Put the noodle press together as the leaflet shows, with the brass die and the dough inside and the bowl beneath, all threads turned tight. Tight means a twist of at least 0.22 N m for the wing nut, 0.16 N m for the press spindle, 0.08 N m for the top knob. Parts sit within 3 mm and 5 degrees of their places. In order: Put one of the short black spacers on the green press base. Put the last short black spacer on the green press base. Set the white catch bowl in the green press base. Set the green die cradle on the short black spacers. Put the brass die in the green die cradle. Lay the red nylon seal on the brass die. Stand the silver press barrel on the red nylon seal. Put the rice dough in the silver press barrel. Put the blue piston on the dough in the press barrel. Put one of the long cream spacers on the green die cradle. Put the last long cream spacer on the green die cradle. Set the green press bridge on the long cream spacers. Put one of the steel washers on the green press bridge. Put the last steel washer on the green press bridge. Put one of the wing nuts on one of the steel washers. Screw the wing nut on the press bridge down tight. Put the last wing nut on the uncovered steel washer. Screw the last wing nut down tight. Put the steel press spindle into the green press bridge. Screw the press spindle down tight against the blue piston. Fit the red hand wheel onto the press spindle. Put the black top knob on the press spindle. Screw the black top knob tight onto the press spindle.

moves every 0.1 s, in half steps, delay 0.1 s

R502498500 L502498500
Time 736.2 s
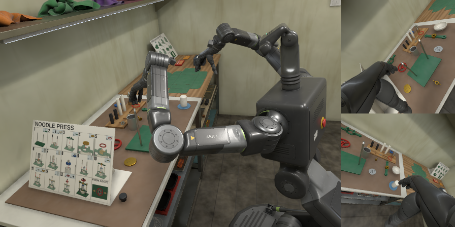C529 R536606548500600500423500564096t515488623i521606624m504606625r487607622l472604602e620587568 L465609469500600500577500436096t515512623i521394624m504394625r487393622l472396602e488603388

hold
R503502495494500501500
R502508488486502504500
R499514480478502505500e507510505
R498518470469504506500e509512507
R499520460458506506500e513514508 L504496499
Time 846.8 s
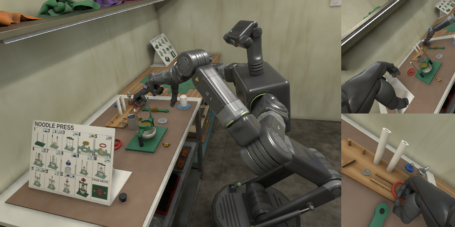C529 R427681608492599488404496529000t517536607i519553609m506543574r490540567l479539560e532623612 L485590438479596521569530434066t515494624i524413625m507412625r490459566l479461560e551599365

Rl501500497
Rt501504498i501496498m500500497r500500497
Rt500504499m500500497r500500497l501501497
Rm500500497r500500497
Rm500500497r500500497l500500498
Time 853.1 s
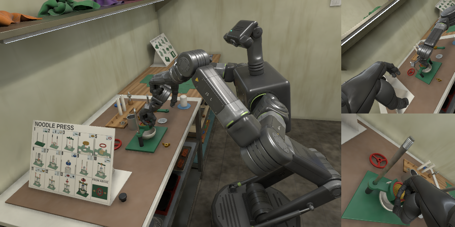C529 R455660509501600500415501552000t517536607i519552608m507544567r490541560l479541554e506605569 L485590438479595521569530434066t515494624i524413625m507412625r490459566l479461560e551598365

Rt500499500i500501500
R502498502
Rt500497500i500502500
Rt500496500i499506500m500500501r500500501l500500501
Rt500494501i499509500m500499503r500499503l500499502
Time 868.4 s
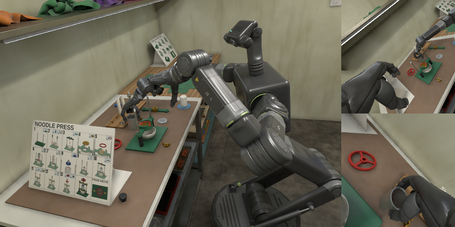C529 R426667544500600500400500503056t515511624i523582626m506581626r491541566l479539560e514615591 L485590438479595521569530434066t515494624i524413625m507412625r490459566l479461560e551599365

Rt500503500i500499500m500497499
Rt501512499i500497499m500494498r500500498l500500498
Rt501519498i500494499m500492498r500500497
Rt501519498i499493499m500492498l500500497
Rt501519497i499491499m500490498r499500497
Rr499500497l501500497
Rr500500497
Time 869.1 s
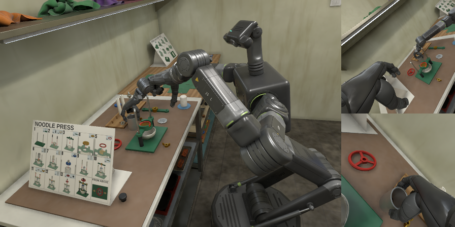C529 R426667544500600500400500503053t515513624i524581625m506580625r490540562l479539557e514615591 L485590438479595521569530434066t515494624i524413625m507412625r490459566l479461560e551599365

Rt501518498r500500497l501501498
Rr500501497l500500498
hold
R502486502r500501497l500500498
R504470499
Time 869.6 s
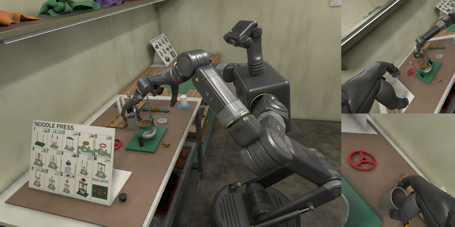C529 R426667544500600500400500503053t515512624i524581625m506580625r490541558l479539553e514615591 L485590438479595521569530434066t515494624i524413625m507412625r490459566l479461560e551599365

R509446489
R515426476r499501499l500501499
R521414461e496458486
R526414454e493452479
R531416447e495456478
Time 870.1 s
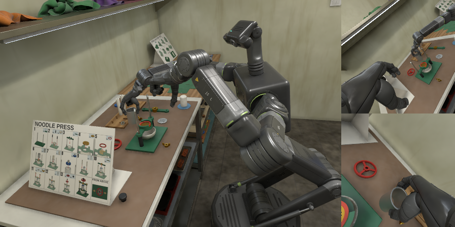C529 R429651538499600500400499503053t515512624i524581625m506580625r490542556l478541551e514609590 L485590438479595521569530434066t515494624i524413625m507412625r490459566l479461560e551599365

R533418443e494458475
R538432440e492462471
R547446433e494466473
R559470433
R568490434
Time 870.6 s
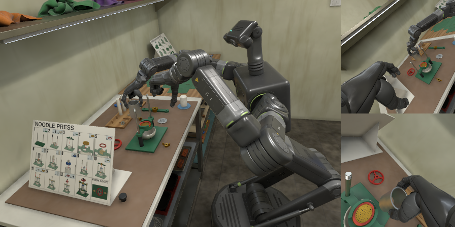C529 R439635522499600500400499503053t515512624i524581625m506580625r490542556l478541551e513598584 L485590438479595521569530434066t515494624i524413625m507412625r490459566l479461560e551598365

R561510447
R542524466
R522524485
R510512497
hold
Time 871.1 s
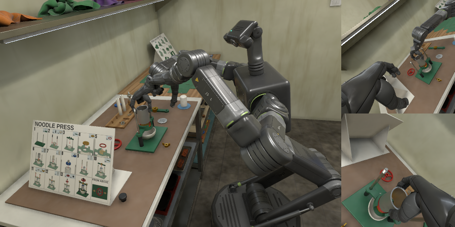C529 R450639512500600500400500503053t515512624i524581625m506580625r490542556l478541551e511598582 L485590438479595521569530434066t515494624i524413625m507412625r490459566l479461560e551598365

hold
hold
R502500502
R503504504500500498500t500519498r500501499l500501500
R501508504
R501508504
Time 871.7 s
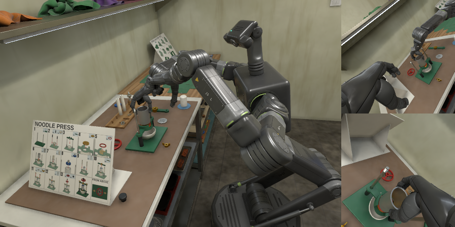C529 R450640512501600500400501503053t515512624i524581625m506580625r490543556l478541551e511598582 L485590438479595521569530434066t515494624i524413625m507412625r490459566l479461560e551598365

R502510502
R502510502
R502510502
hold
R502500502
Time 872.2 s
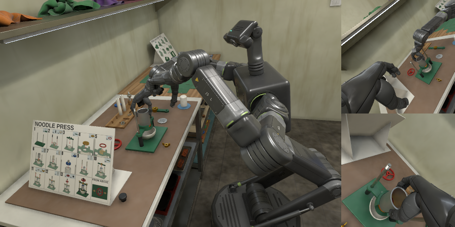C529 R450643512501600500400501503053t515512625i524581625m506580625r490543556l478542551e511600582 L485590438479595521569530434066t515494624i524413625m507412625r490459566l479461560e551598365

R502496502
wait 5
R502498502t500513498i499494499m500493499
Rt500504500i500498500m500498500
Rt500499500i500501500m500501500
Rt500499500i500502500m500501500
Rt500499500i500502500m500502500
Rt500498500i500502500m500502500
Rt500494500i500506500m500506500r500499502l500500501
Rt500494500i500506500m500507500r500499504l501498503
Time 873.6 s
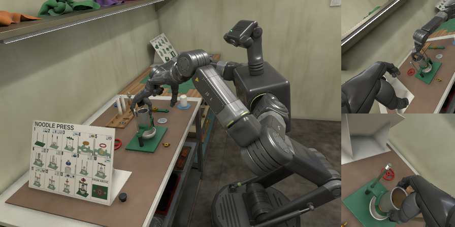C529 R450643512501600500400501503058t515510625i524583625m506582625r490543556l478542551e511600582 L485590438479595521569530434066t515494624i524413625m507412625r490459566l479461560e551598365

Rl501497504
Rr500499506l500499504
Rr500500504l500500503
Rr500501503l500500503
Rr500500502
